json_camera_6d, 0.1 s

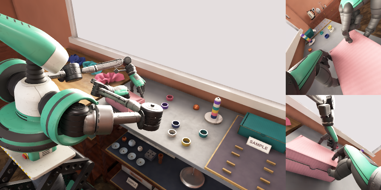R -106 25 1212, 24 63 74, 77 -59 26, 20, tips 15 20 124, 15 67 125, 6 43 68, -10 41 61, -22 40 55. L -37 4 1320, -1 85 52, -71 -37 60, 46, tips 15 -5 124, 15 -89 125, 6 -43 74, -10 -40 66, -21 -40 60. Base. Camera 1590, 0 -83 -56
{"right": {"position": [-0.106, 0.025, 1.212], "rotation": [-0.597, -0.506, 0.622, 0.766, -0.591, 0.255], "gripper": 0.020, "thumb": [0.015, 0.020, 0.124], "index": [0.015, 0.067, 0.125], "middle": [0.006, 0.043, 0.068], "ring": [-0.010, 0.041, 0.061], "little": [-0.022, 0.040, 0.055]}, "left": {"position": [-0.037, 0.004, 1.320], "rotation": [-0.702, 0.369, -0.609, -0.712, -0.371, 0.596], "gripper": 0.046, "thumb": [0.015, -0.005, 0.124], "index": [0.015, -0.089, 0.125], "middle": [0.006, -0.043, 0.074], "ring": [-0.010, -0.040, 0.066], "little": [-0.021, -0.040, 0.060]}, "base": [0.000, 0.000, 0.000]}

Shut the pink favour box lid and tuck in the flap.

{"right": {"position": [-0.110, 0.030, 1.210], "rotation": [-0.609, -0.502, 0.614, 0.786, -0.485, 0.384], "gripper": 0.021, "thumb": [0.015, 0.018, 0.124], "index": [0.015, 0.067, 0.124], "middle": [0.006, 0.043, 0.069], "ring": [-0.010, 0.041, 0.061], "little": [-0.022, 0.040, 0.055]}, "left": {"position": [-0.037, 0.004, 1.320], "rotation": [-0.702, 0.369, -0.609, -0.712, -0.372, 0.595], "gripper": 0.047, "thumb": [0.016, -0.006, 0.124], "index": [0.016, -0.090, 0.125], "middle": [0.006, -0.043, 0.074], "ring": [-0.010, -0.041, 0.066], "little": [-0.021, -0.040, 0.059]}, "base": [0.000, 0.000, 0.000]}
